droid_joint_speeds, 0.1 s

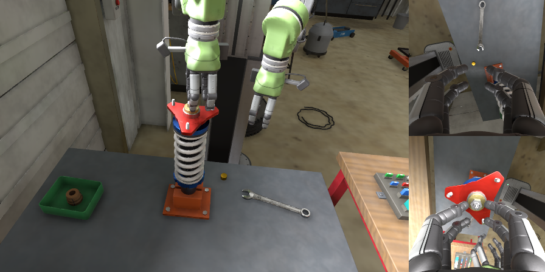R joints -16 22 77 14 121 146 -60, 582 -51 406, 0 0 -100, -95 -31 0, 27, tips 18 -22 146, 18 21 146, -18 21 146, -18 -21 146. L joints -12 -12 74 56 107 162 -72, 491 111 322, 0 0 -100, 98 -20 0, 33, tips 18 24 146, 18 -24 147, -18 -24 146, -18 24 146. Torso joints 830. Base. Camera 1073 21 726, -75 -8 -65, -16 98 6

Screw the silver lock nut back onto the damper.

[0.00, 0.00, 0.01, -0.01, 0.02, -0.02, -0.11, 0.78, 0.000, 0.000, 0.000, 0.000, 0.000, 0.000, 0.000, 0.000, 0.000, 0.000, 0.000, 0.000, 0.00, 0.00, 0.00, 0.00, 0.00, 0.00, 0.00, 0.74, 0.000, 0.000, 0.000, 0.000, 0.000, 0.000, 0.000, 0.000, 0.000, 0.000, 0.000, 0.000, -0.001, 0.000, 0.000, 0.00]
